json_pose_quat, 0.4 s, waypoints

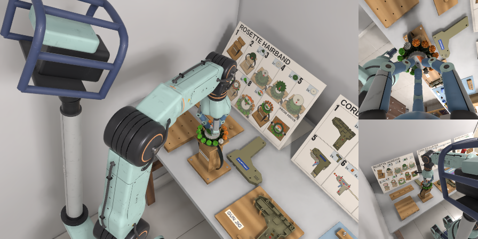R 370 114 1025, -1 -1 -100, 49 -87 0, 17, tips 0 -17 146, 14 8 146, -14 8 146. Base. Camera -145 -451 1959, 36 53 -76, 83 -56 0
{"arm": {"position": [0.370, 0.114, 1.025], "rotation": [0.002, 0.968, 0.253, -0.004], "gripper": 0.017, "thumb": [0.000, -0.017, 0.146], "index": [0.014, 0.008, 0.146], "middle": [-0.014, 0.008, 0.146]}, "base": [0.000, 0.000, 0.000]}

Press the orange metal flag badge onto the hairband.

{"arm": {"position": [0.370, 0.114, 1.013], "rotation": [0.002, 0.967, 0.253, -0.006], "gripper": 0.013, "thumb": [0.000, -0.016, 0.146], "index": [0.012, 0.006, 0.145], "middle": [-0.011, 0.007, 0.145]}}
